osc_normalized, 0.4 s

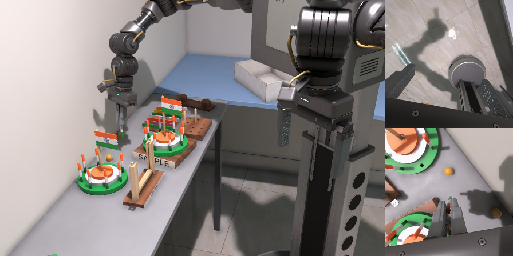R 411 -560 141, 20 5 -98, 23 -97 0, 7. L 496 394 505, 0 0 -100, 0 -100 0, 110. Base. Camera 1019 827 908, -49 -73 -47, -83 56 -2

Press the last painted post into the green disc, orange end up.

[0.368, 0.381, -0.077, 0.000, 0.000, 0.000, 1.00, 0.000, 0.000, 0.000, 0.000, 0.000, 0.000, -1.00, 0.000, 0.000, 0.000]
